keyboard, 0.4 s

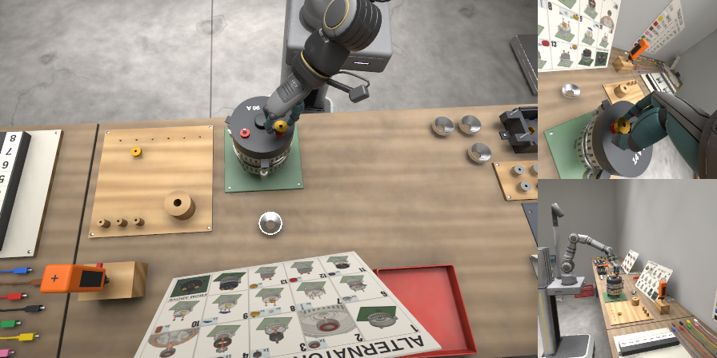R 30 483 290, 1 100 2, -91 2 -42, 17, tips 12 19 104, 12 60 106, 6 38 53. Base. Camera 674, 1 94 35, 100 -1 0

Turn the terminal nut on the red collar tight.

> q34 z2 middle 0 -1 6
